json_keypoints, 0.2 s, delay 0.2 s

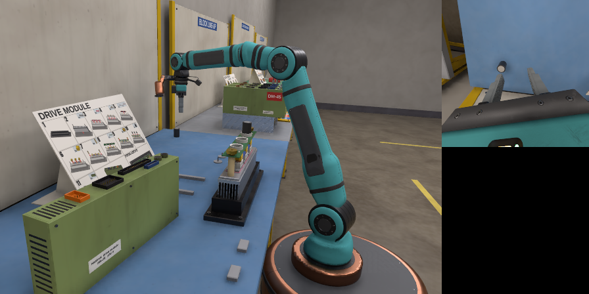R 761 -375 155, 0 0 -100, -32 95 0, 50. Camera 297 1130 433, 16 -95 -28, -98 -18 4
{"arm": {"points": [760.8, -375.0, 274.9, 772.2, -407.8, 154.8, 749.6, -341.2, 155.0]}}

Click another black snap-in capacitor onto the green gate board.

{"arm": {"points": [796.3, -420.2, 215.4, 816.0, -450.0, 95.5, 777.0, -391.5, 95.2]}}
